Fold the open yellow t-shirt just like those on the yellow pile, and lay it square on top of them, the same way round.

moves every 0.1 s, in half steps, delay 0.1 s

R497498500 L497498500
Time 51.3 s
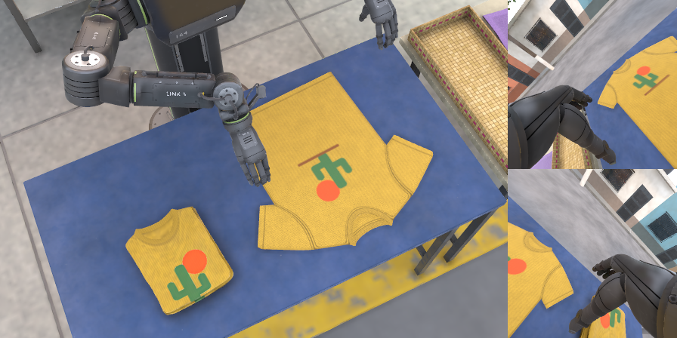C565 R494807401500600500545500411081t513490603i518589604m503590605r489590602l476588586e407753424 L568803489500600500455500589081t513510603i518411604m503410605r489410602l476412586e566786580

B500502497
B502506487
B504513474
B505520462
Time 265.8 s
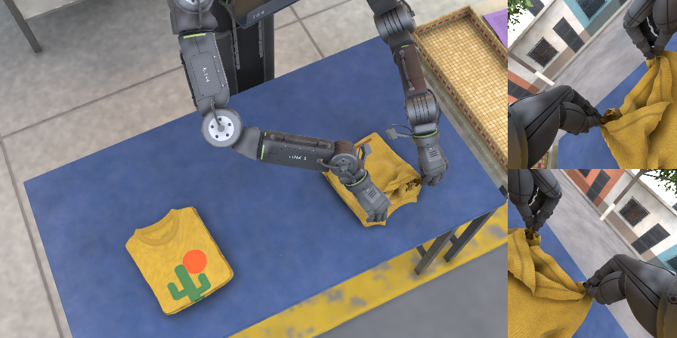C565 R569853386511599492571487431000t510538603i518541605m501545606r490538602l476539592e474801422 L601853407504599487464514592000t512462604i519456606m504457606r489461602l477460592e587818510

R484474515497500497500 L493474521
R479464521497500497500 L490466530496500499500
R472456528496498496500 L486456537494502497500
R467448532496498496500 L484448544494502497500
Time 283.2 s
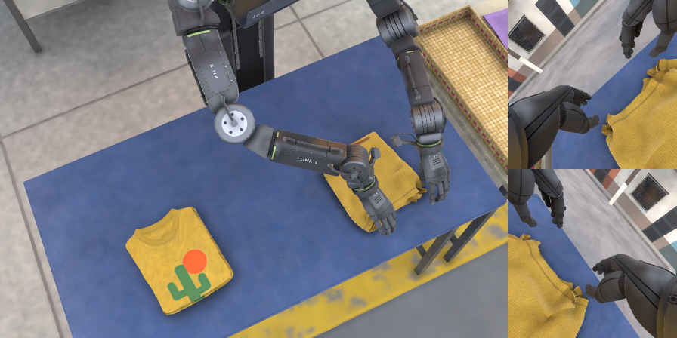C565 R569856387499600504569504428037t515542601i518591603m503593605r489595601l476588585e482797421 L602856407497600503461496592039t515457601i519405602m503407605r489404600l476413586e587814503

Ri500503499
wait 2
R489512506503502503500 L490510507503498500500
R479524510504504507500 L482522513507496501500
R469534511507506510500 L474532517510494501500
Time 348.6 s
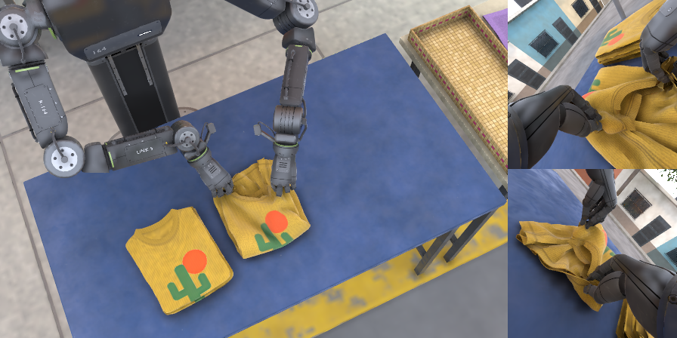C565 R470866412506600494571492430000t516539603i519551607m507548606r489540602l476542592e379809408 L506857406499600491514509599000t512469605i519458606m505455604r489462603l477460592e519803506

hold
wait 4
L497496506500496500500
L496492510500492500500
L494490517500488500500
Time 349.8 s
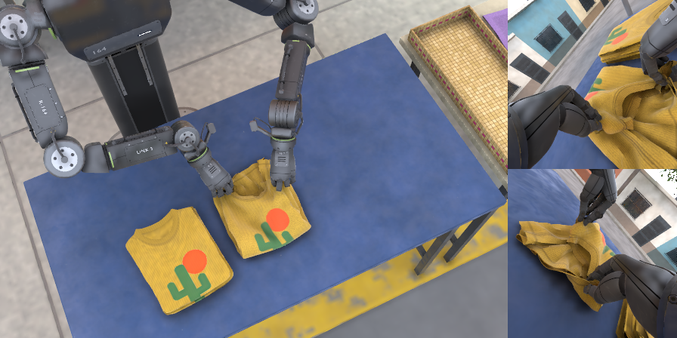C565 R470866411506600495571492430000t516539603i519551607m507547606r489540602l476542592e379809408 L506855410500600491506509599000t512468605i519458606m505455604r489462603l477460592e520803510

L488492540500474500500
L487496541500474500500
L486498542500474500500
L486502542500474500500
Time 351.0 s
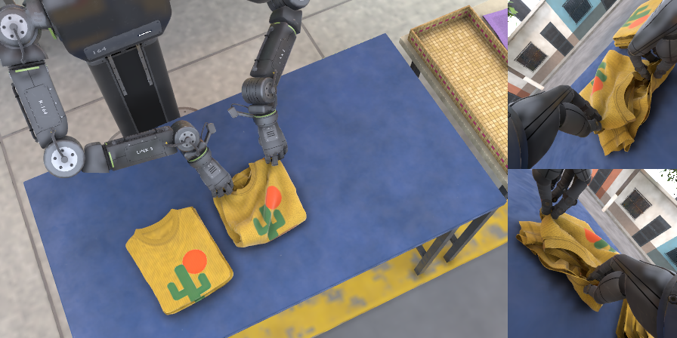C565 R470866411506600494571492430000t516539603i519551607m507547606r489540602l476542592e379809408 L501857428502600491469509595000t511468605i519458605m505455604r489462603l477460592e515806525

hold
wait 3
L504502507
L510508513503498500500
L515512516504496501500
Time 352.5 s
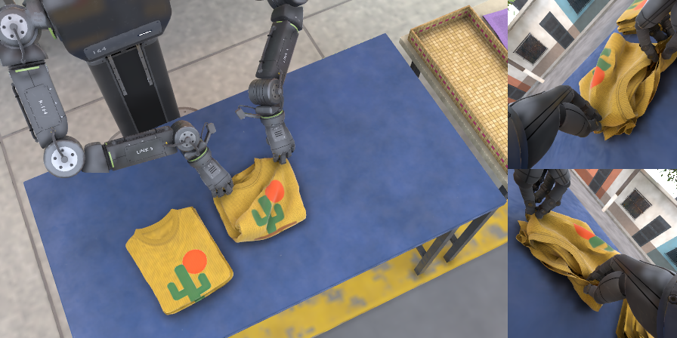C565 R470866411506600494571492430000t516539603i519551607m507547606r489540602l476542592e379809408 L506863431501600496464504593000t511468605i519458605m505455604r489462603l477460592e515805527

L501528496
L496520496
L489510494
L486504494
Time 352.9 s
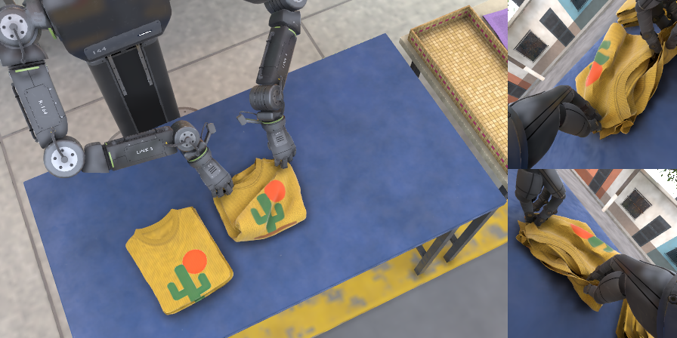C565 R470866411506600494571492430000t516539603i519551607m507547606r489540602l476542592e379809408 L507868431501600496463504593000t511468605i519458605m505455604r489462603l477460592e513808526

L484500493
L484500493
L484500493
hold
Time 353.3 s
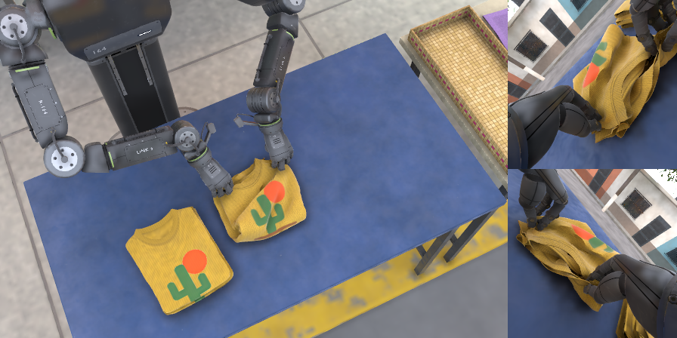C565 R470866412506600494571492430000t516539603i519551607m507547606r489540602l476542592e379809408 L505869429502600496462504593000t511468605i519458605m505455604r489462603l477460592e512810525

hold
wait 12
Ri497473486
R496500504t502530480i497476489m497488494r500503501l500503500 Lt507462477i496522488m499508496r500498500l500498500
R494502508t499509495i498491496m496500498r500512501l499511501 L496498501t504481491i499504497m499499499r500494500l498492501
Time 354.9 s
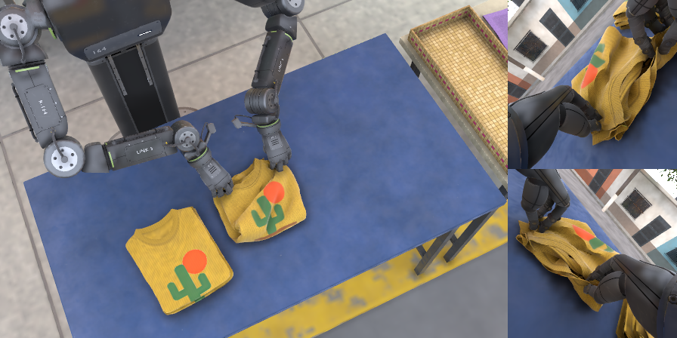C565 R470866411506600494571492430000t516539603i519551607m507547606r489540602l476542592e379809408 L504869429502600496463504593000t511468605i519458605m505455604r489462603l477460592e511810524

R491504511501500501500t497484501i499507498m497512499r499521501l499518501 Lt502504499i499489500m498490501r500484500l499483501
R490504513t498476502i499512499m498515499r500516500l500517500 L496496504t501512500i500485500m499488501r500485500l500482500
R489502514503500503500t498474501i499514499m499516499r501508499l501510499 Lt501516501i499485499m499489501r501488499l501488499
R489502514t499485501i500508500m500507500r501506499l501506499 L497496503t500511501r501491500
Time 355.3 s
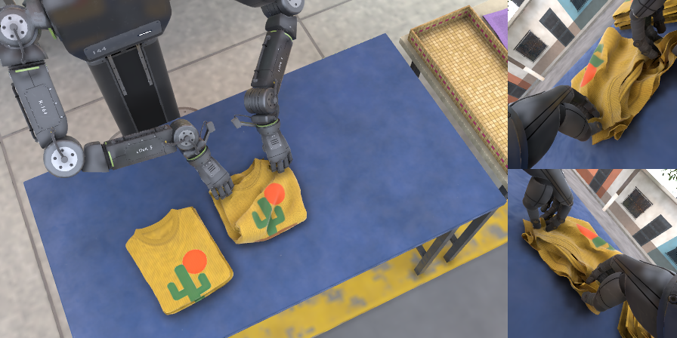C565 R469867413505600495571493430023t513523604i518559605m503559605r489559603l476560593e379809409 L503868429502600497463504593015t512473604i518447605m503445605r489448602l476443593e511810524

R489502514503500503500t500496500i500502500l501505499 L497496503t500504500i499496500m500499500r500495500l501498499
R489502514503500503500 L497494503i500500501l501499500
R489502514503500503500 Lt500499500
R490500515503500503500 L496494501i500501500
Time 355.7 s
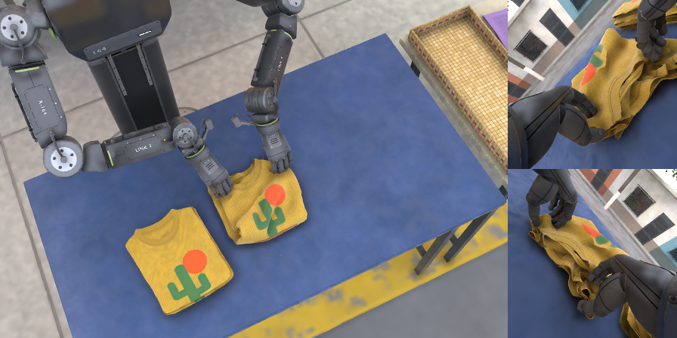C565 R467867416503600497571495430036t513515604i518564605m504564605r490563602l477565592e378810409 L503868429502600496463504593026t512480604i518441605m503442605r489442602l477440592e512810525

R487492518 L496486504500502500500
R484478518e494494491 L494474506500504500500
R484460513501502501500e494486486 L491458511501506501500
R487446501501504501500e497478480 L486444517503506503500
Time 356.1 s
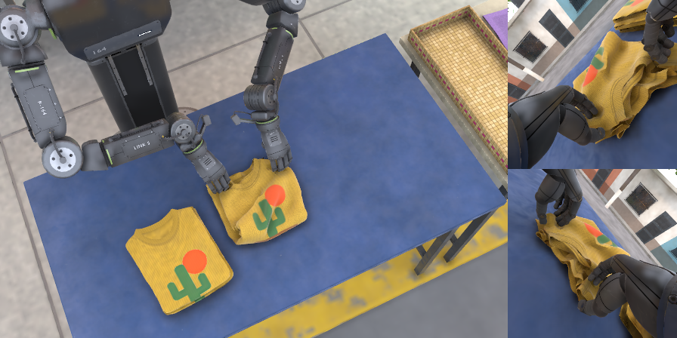C565 R465865418502600498571497430036t513515604i518563605m504564605r490563602l477566592e377810409 L503865430501600496464504593025t512479604i517442605m503442605r489441602l477440592e512809525

R492436494504506501500 L484438521504506501500
R493432490504506501500e503470475 L483436523504506501500
R493432490503506503500e514442461 L483436523504506501500
R493436490503506503500e523416449 L484438521504506501500
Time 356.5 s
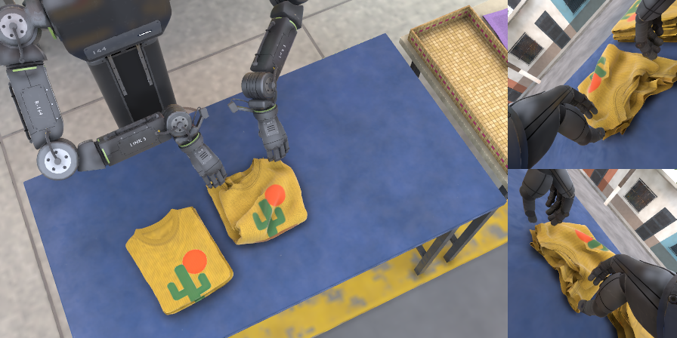C565 R464855418501600500569499427036t513515604i518563605m504564605r490563602l477566592e377806405 L501855433500600499467502594025t512479604i517442605m503442605r489441602l477440592e516803527

R493454493e522426459 L489456514
L493476507
hold
hold
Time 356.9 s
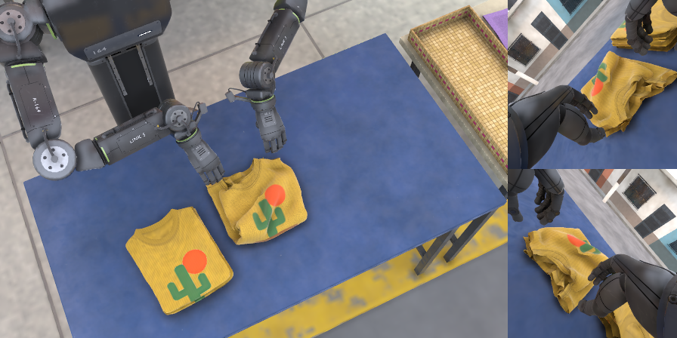C565 R463848416500600501567500426036t513515604i518563605m504564605r490563602l477566592e380795399 L499848436500600500469500595025t512479604i517442605m503442605r489441602l477440592e519798528

hold
hold
R504504496500502500500t500505500i500495500m500495500r500495500l500495500e508496500
R510512490500504500500e516488499
R519520482500508500500t500505500i500495500m500495500l500495500e525484500
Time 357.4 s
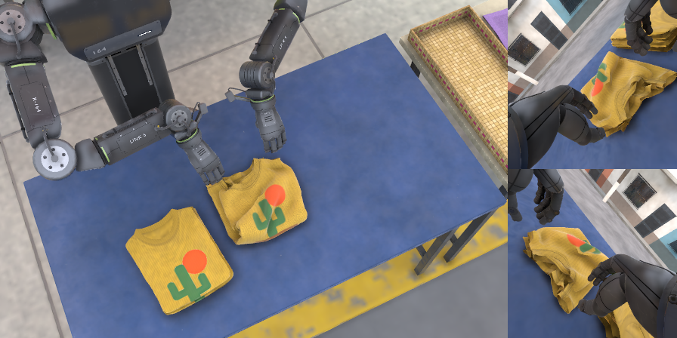C565 R464848416500600501567501425032t513517604i518561605m504561605r490561602l477563592e380795399 L499848436500600500469500595025t512479604i517442605m503442605r489441602l477440592e520798528

R524526476500510500500t500504500m500499500r500498500
R528530472500510500500t501515496i500493498m500497499
R528532472500510500500t500502500i500498500m500499500
R526526475499510499500t500497500i500501500
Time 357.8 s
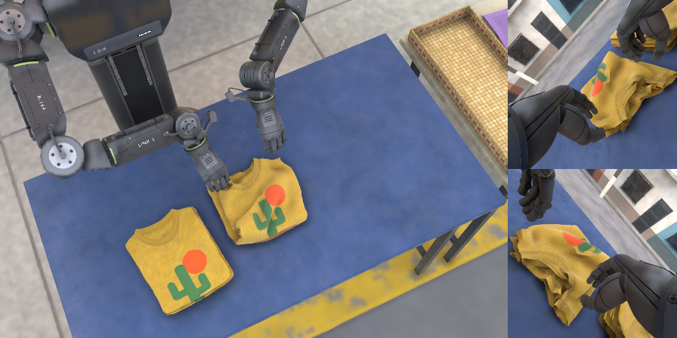C565 R468853412500600501562501422016t513527603i518555604m504557605r490558602l477560592e384793399 L499848436500600500469500595025t512479604i517442605m503442605r489441602l477440592e520798528

R520520480499508499500t499493502
hold
hold
R500500500
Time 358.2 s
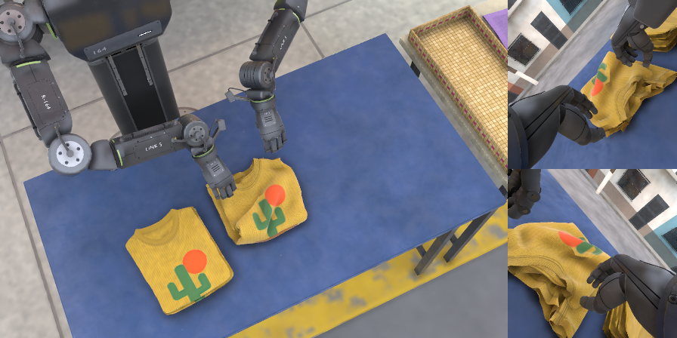C565 R472857409500600501559501419024t513521604i518557605m504557605r490558602l477560592e387795402 L499848436500600500469500595025t512479604i517442605m503442605r489441602l477440592e520798528

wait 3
R499502499
R499508496
R500514492
R500518489
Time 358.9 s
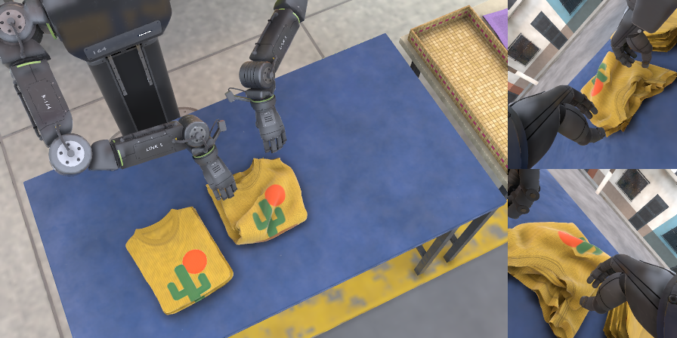C565 R472857408500600501559501419024t513521605i518557605m504557605r490558602l477560592e388796402 L499848436500600500469500595025t512479604i517442605m503442605r489441602l477440592e520798528

R503524486
R502530487
R501534490e508508509
R499536493
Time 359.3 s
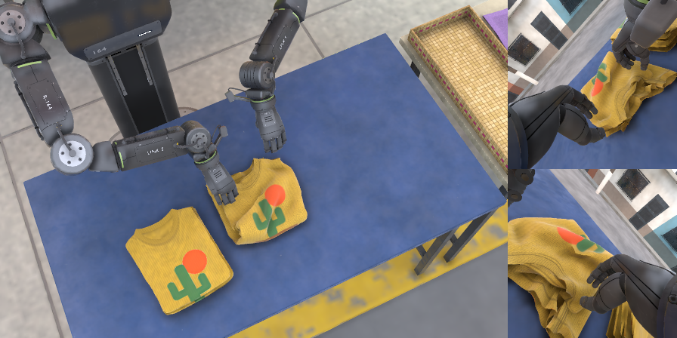C565 R473861406500600501559501419024t513521605i518557605m504557605r490558602l477560592e388797403 L499848436500600500469500595025t512479604i517442605m503442605r489441602l477440592e520798528

R499532496
R499528499
R500520500
R499516501
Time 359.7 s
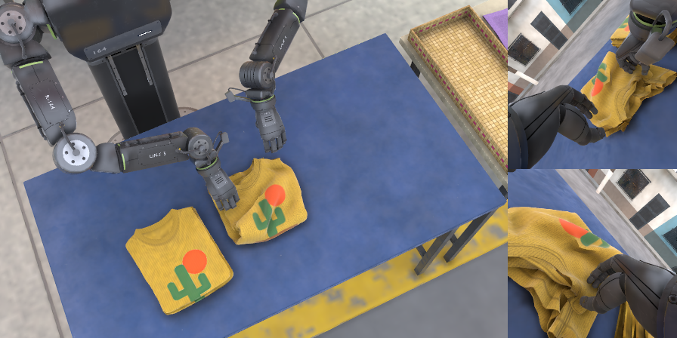C565 R473867405500600501559501419024t513521605i518557605m504557605r490558602l477560592e389799404 L499848436500600500469500595025t512479604i517442605m503442605r489441602l477440592e520798528

hold
hold
Ri500500501
hold
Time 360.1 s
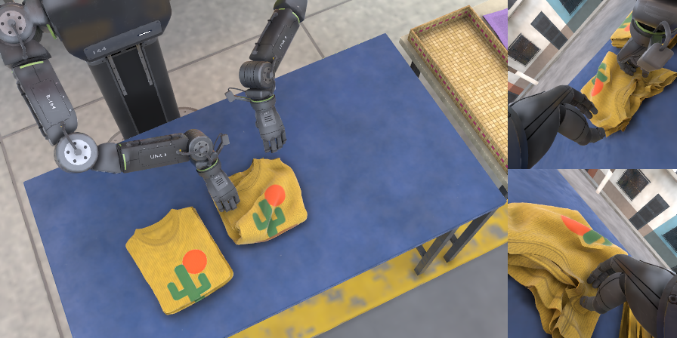C565 R473869405500600500559500419023t512521605i518557605m504557605r490558602l477560592e389800405 L499848436500600500469500595025t512479604i517442605m503442605r489441602l477440592e520798528

hold
Ri500501500m500501501
hold
hold
hold
Rm499501501
Rt501499500
hold
hold
Rm500502500
hold
hold
Rm501502501
hold
Ri501501500
hold
hold
Ri500501500
hold
hold
Rt499500500m499502501
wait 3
Ri500501501m500501501
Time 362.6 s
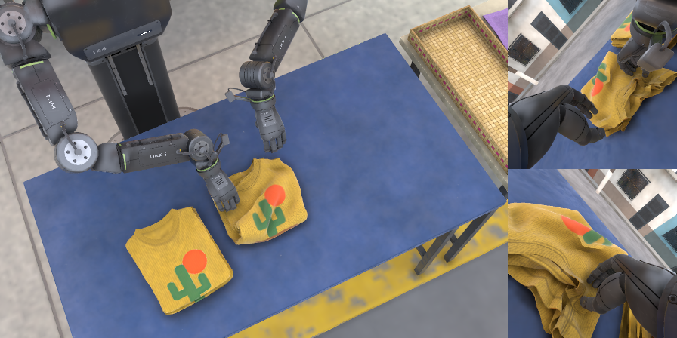C565 R473869405500600500559500419024t512521604i518558605m503558605r490558602l477560592e389800405 L499848436500600500469500595025t512479604i517442605m503442605r489441602l477440592e520798528

R497504500t500505500i500496500m500495500r500496500l500495500
hold
Ri500494500m500495500r500496500l500495500
Rt500505500i500495500m500495500r500496500l500495500
Ri500495500m500495500r500496500l500495500
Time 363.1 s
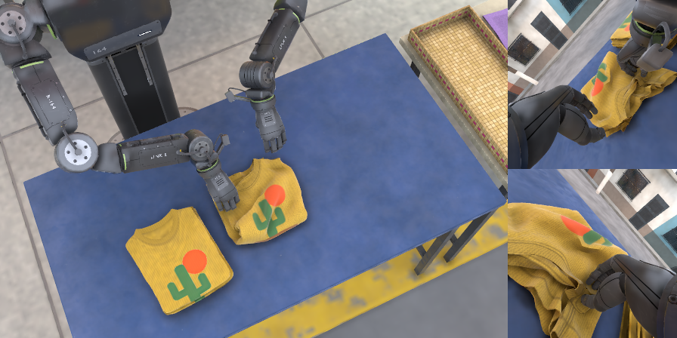C565 R473869405500600500559500419017t512525605i518554606m503554605r490554602l477554592e389800405 L499848436500600500469500595025t512479604i517442605m503442605r489441602l477440592e520798528

Rt500505500i500494500m500494500r500495500l500495500
Rt500506500i500494500m500494500r500495500l500495500
Rt500506500i500493500m500494500r500495500l500495500
Rt500507499i500492499m500494499r500495500l501495500
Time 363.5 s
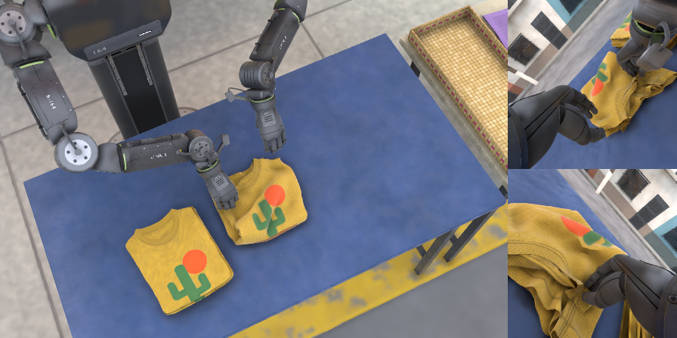C565 R473869405500600500559500419007t512529605i518549606m503549606r490549602l476548592e389800405 L499848436500600500469500595025t512479604i517442605m503442605r489441602l477440592e520798528

Rt500508499i500492498m501499499r500495500l501495500
Rt500508499i500492497r500495500l500495500
Rt501506499i499497499m500498500r500493500l500496500
R496504501t502520492i498489496m500493498l500497500
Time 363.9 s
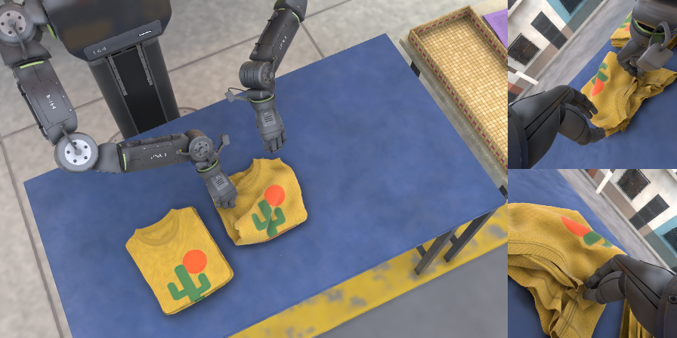C565 R473869405500600500559500419001t512532606i519544606m504547605r489544603l477542592e389800405 L499848436500600500469500595025t512479604i517442605m503442605r489441602l477440592e520798528

Rt505535480i497480490m500489495
Rt508543469i497473485m501486493
hold
hold
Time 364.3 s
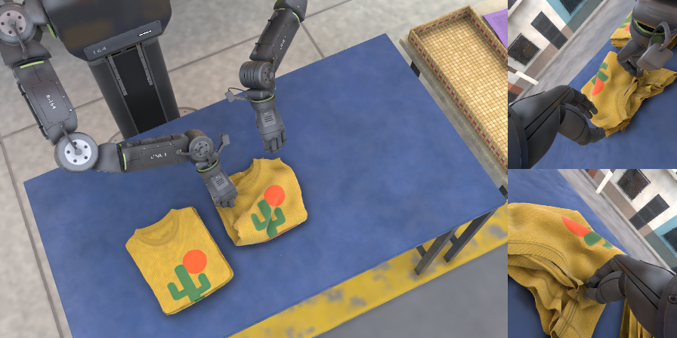C565 R473869405500600500559500419000t512533605i518544606m504545605r489540603l477540592e389800405 L499848436500600500469500595025t512479604i517442605m503442605r489441602l477440592e519798528

R496500501
R496498501
R496492501
R496486501
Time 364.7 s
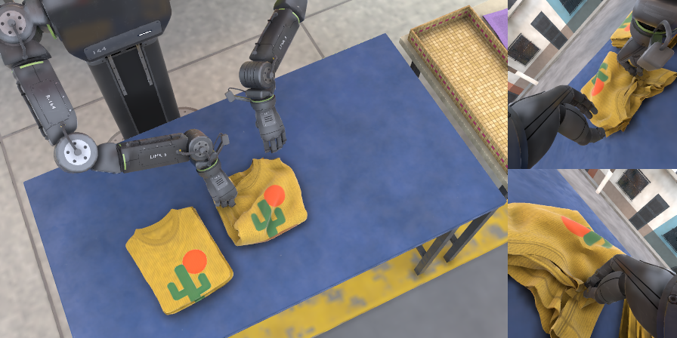C565 R473869405500600500559500419000t512534605i518544606m505546606r489539603l477540592e389800405 L499848436500600500469500595025t512479604i517442605m503442605r489441602l477440592e519798528

R494478503
R493472504t508539472
R491470506
R489470506
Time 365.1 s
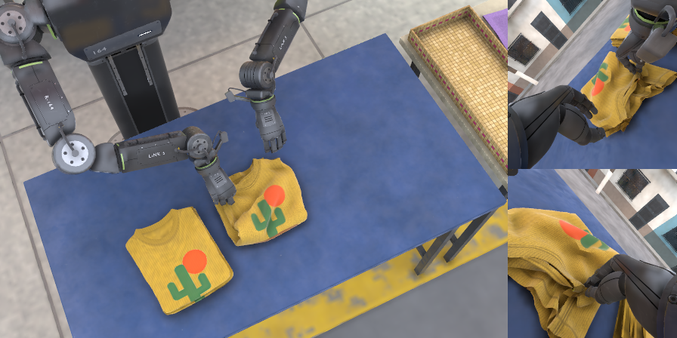C565 R472865405500600501559500419000t511537604i519544606m505547606r489539603l477540592e388799404 L499848436500600500469500595025t512479604i517442605m503442605r489441602l477440592e520798528

R487472507
R484472510e493486487
R484476513
R483480511
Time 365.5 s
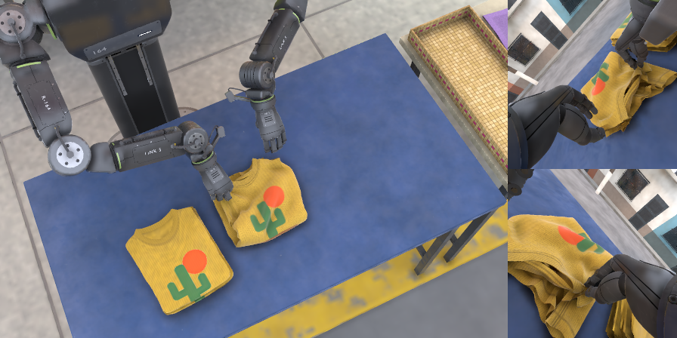C565 R471861407500600500559500419000t511537604i519544606m505547606r489539603l477540592e386797402 L499848436500600500469500595025t512479604i517442605m503442605r489441602l477440592e520798528

R487484510
R489488508
R491492506
hold
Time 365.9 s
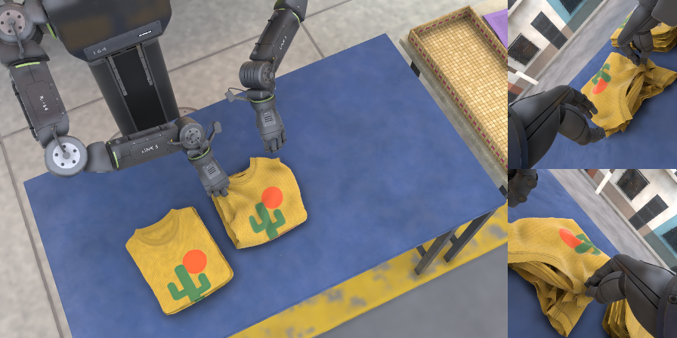C565 R469858408500600500559500419000t511537604i519544606m505547606r489539603l477540592e385796401 L499848436500600500469500595025t512479604i517442605m503442605r489441602l477440592e520798528

hold
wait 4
R496498504500502500500
R496498507
R494498511500504500500
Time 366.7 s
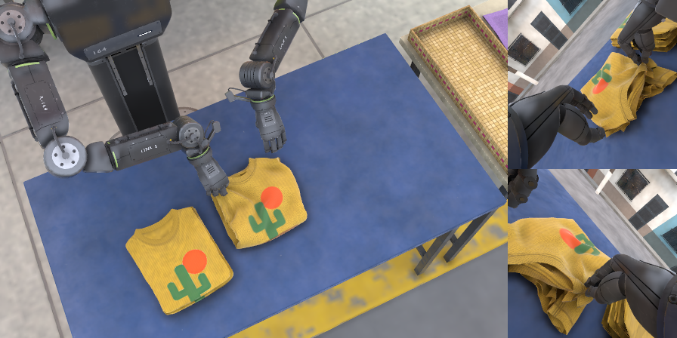C565 R468858408500600501559500419000t511537604i519544606m505547606r489539603l477540592e385796401 L499848436500600500469500595025t512479604i517442605m503442605r489441602l477440592e520798528

R491500514
R490500518500504500500
R490500521500506500500
R489500523500506500500
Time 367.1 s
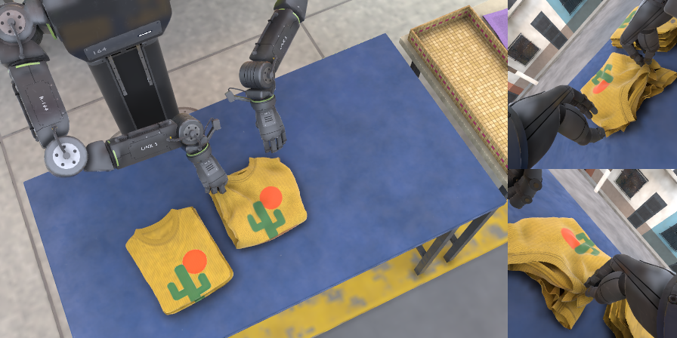C565 R467858410500600501557501418000t511537604i519544606m505547606r489539603l477540592e385797401 L499848436500600500469500595025t512479604i517442605m503442605r489441602l477440592e520798528

R490500524500508500500e506504506
R490502524e513492502
R490504524500508500500e523478497
R491506520e525472495
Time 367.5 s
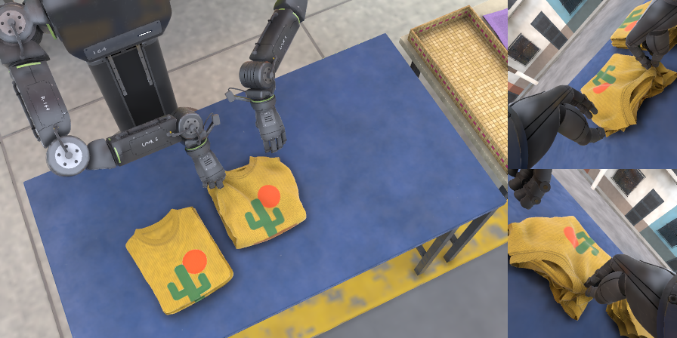C565 R466858414500600501554501416000t511537604i519544606m505547606r489539603l477540592e386797402 L499848436500600500469500595025t512479604i517442605m503442605r489441602l477440592e520798528

R494506517500506500500e524474496
R494504514500504500500e520480497
R496502510500504500500e516486499
R496500507e508492500
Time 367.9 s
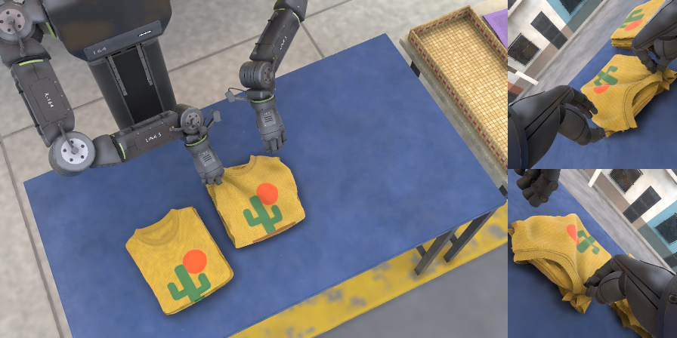C565 R465860417500600501551500414000t511537604i519544606m505547606r489539603l477540592e389793401 L499848436500600500469500595025t512479604i517442605m503442605r489441602l477440592e520798528

Re506494500
hold
hold
hold
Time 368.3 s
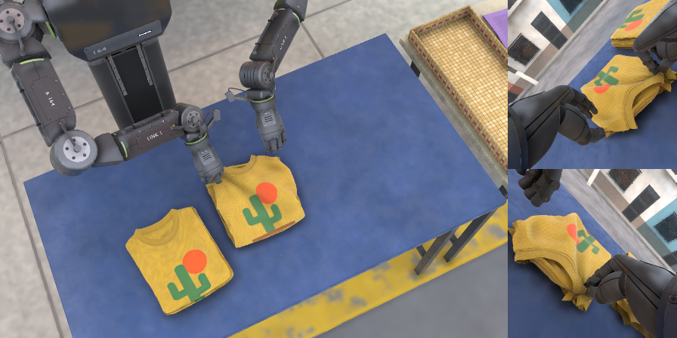C565 R465860418500600500550500414000t511537604i519544606m505547606r489539603l477540592e391792401 L499848436500600500469500595025t512479604i517442605m503442605r489441602l477440592e520798528

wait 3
R497502500
R497504500
R497508500
R496512499
R497514497
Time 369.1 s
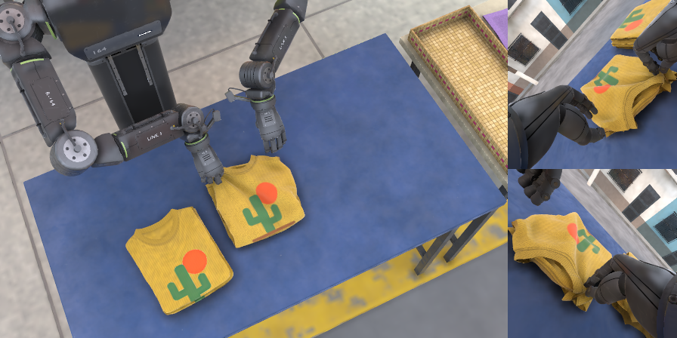C565 R465860418500600501550501414000t511537604i519544606m505547606r489539603l477540592e391792401 L499848436500600500469500595025t512479604i517442605m503442605r489441602l477440592e520798528

R499516496
R499516493
R500516492500502500500
R500516489
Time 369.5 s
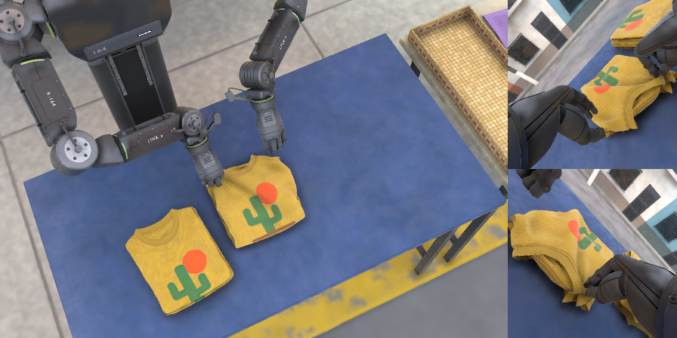C565 R465863417500600501550501414000t511537604i519544606m505547606r489539603l477540592e390794402 L499848436500600500469500595025t512479604i517442605m503442605r489441602l477440592e520798528

R503514489500504500500
R503514486
R504512487
R504510487499502499500
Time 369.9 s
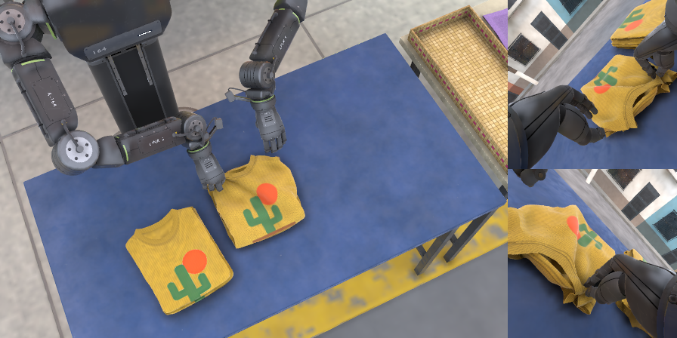C565 R466866415500600501549501413000t511537604i519544606m505547606r489539603l477540592e391795403 L499848436500600500469500595025t512479604i517442605m503442605r489441602l477440592e520798528

R503506489
R501504490500504500500
R501502493
R501502496
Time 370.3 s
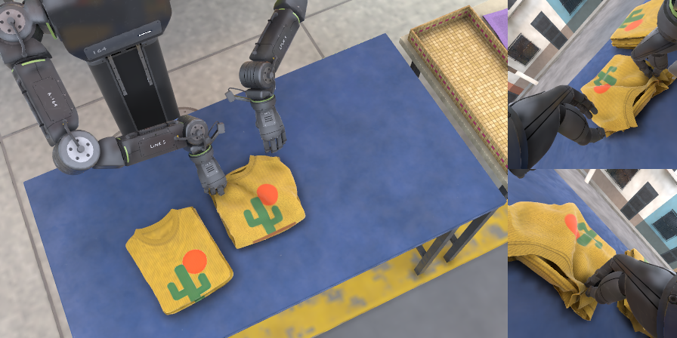C565 R467868413500600500548500412000t511537604i519544606m505547606r489539603l477540592e391796403 L499848436500600500469500595025t512479604i517442605m503442605r489441602l477440592e520798528

hold
hold
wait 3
Rt508535476i497476487m499486492r500501500l500501500
R496502501t505519490i498490495m499495496r499507500l499506501
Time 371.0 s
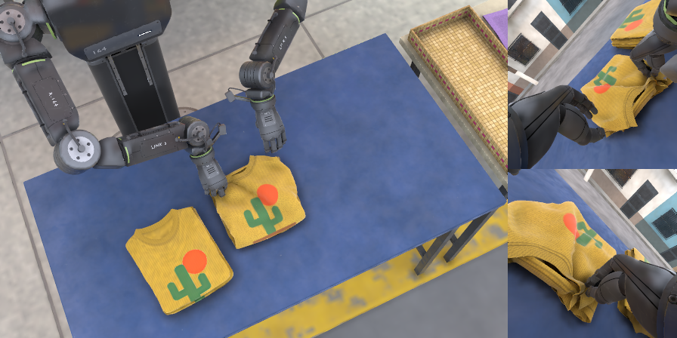C565 R467868412500600501547501412000t511537604i519544606m505547606r489539603l477540592e391796404 L499848436500600500469500595025t512479604i517442605m503442605r489441602l477440592e519798528

R497504503t503494500i499508500m499506499r499513500l499514501
R496506504t503484501i500515500m499511499r499518500l500519500
R496504504t504481501i500516499m499511499r500514500l501513499
R494504506t502482501i500513499r501508500l501506499
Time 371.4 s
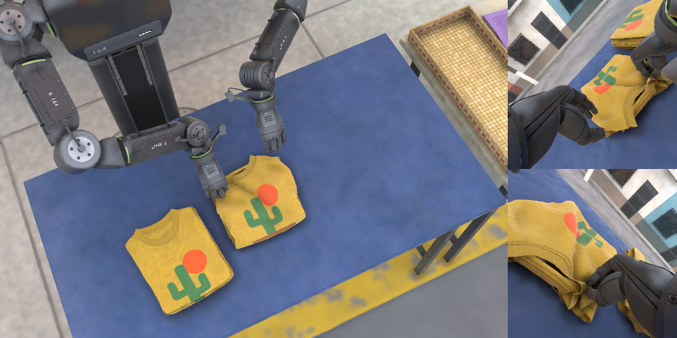C565 R467869413500600501547501412005t511533603i518549606m504552605r488550602l476552593e391796404 L499848436500600500469500595025t512479604i517442605m503442605r489441602l477440592e519798528

R494502506t501487500i500509498m500506500l501503499
R493502507t501491500i500505499
R493500507t500499500i500504500r500499500l501500500
R493500507t500516498i500495501m500498500r500498500l500498500
